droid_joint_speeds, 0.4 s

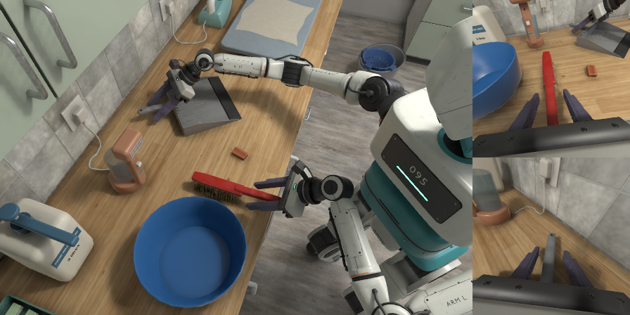R joints 28 63 -4 59 -101 52 -30, 595 -672 34, 78 -4 -63, -4 -100 1, 62. L joints 68 -1 -85 106 -153 74 60, 426 -215 49, 54 -54 -64, -71 -70 -1, 62. Torso joints 352. Camera 673 179 919, -24 -51 -82, -91 42 0

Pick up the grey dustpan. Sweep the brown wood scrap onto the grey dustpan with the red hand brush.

[0.00, 0.00, 0.00, 0.00, 0.00, 0.00, 0.00, 0.94, 0.00, 0.00, 0.00, 0.00, 0.00, 0.00, 0.00, 0.87, 0.000]
